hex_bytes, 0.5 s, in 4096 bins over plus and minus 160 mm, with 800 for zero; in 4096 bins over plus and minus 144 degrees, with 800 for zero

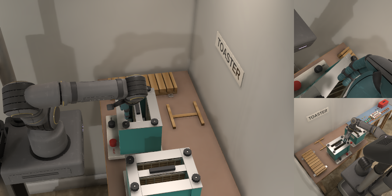R -72 806 861, 0 100 1, -28 -1 96, 35, tips 13 16 104, 18 63 105, 4 63 106. Base. Camera 1009, 0 65 76, 100 0 0

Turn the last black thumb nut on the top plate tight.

83375E83B80380173F91B800800800800800800800800800800800800
